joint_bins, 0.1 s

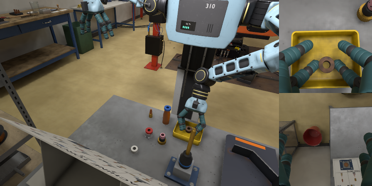R joints 6 108 12 117 -66 97 120, 365 -372 347, 0 0 -100, 0 100 0, 112, tips 19 -66 131, 19 66 131, -19 66 131, -19 -66 131. L joints 92 24 -135 121 -150 65 33, 415 96 32, 53 -1 -85, -1 -100 0, 36, tips 18 26 131, 19 -26 131, -19 -17 132, -19 21 134. Torso joints 788. Base. Camera 914 136 554, -71 -39 -59, -48 88 0

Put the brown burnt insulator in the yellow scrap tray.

128 128 128 128 128 128 128 255 128 128 128 128 128 128 128 128 128 128 128 128 128 128 128 128 128 128 128 83 128 128 128 128 128 128 128 125 129 128 131 129 128 128 128 128
